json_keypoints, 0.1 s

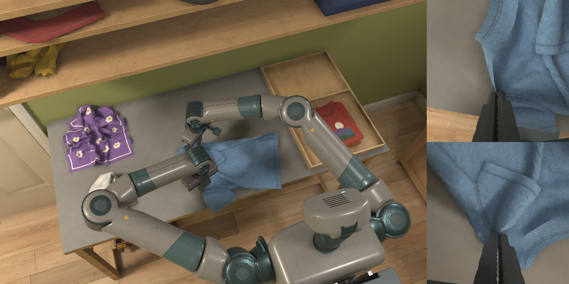R 617 218 854, 6 2 -100, -61 79 -2, 4. L 429 257 851, 0 0 -100, 34 -94 0, 2. Base. Camera -106 368 2191, 47 -14 -87, -30 -95 -1
{"right": {"points": [609.5, 215.7, 973.5, 624.1, 208.7, 854.0, 609.3, 227.7, 853.5]}, "left": {"points": [428.9, 256.6, 971.4, 432.8, 246.4, 851.4, 425.2, 267.3, 851.4]}, "base": [0.0, 0.0, 0.000]}

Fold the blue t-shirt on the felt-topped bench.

{"right": {"points": [612.6, 204.7, 994.0, 630.7, 199.8, 874.9, 616.7, 216.5, 874.1]}, "left": {"points": [424.9, 257.8, 992.3, 428.3, 247.9, 872.3, 421.6, 267.8, 872.3]}, "base": [0.0, -0.2, 0.000]}
